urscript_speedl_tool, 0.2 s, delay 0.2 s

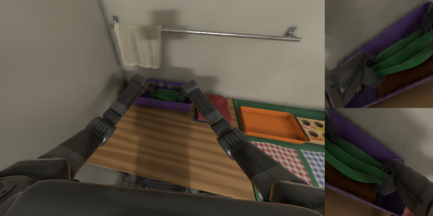R 121 585 525, -11 99 0, 19 2 98, 27, tips 15 27 124, 21 69 125, 4 68 125, -13 67 122, -27 69 109. L -60 584 560, 10 99 -4, -18 -2 -98, 29, tips 15 -25 124, 21 -68 125, 4 -69 125, -13 -68 122, -28 -71 110. Base. Head 5 52. Camera 1418, 0 80 60, 100 0 0

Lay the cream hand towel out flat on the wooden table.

speedl(in_tool([0.002, -0.006, -0.009, 0.00, 0.00, 0.00]), a=5) # right
rq_move(213) # right
set_thumb([0.000, -0.016, 0.009]) # right
set_index([0.000, 0.006, -0.001]) # right
set_middle([0.000, 0.000, 0.000]) # right
set_ring([0.000, -0.006, 0.000]) # right
set_little([-0.001, -0.006, 0.000]) # right
speedl(in_tool([0.001, 0.005, -0.007, 0.00, 0.00, 0.00]), a=5) # left
rq_move(180) # left
set_thumb([0.000, 0.000, 0.000]) # left
set_index([0.000, 0.000, 0.000]) # left
set_middle([0.000, 0.000, 0.000]) # left
set_ring([0.000, 0.000, 0.000]) # left
set_little([0.000, 0.000, 0.000]) # left
set_base([0.000, 0.000, 0.00])
set_head([0.00, 0.00])
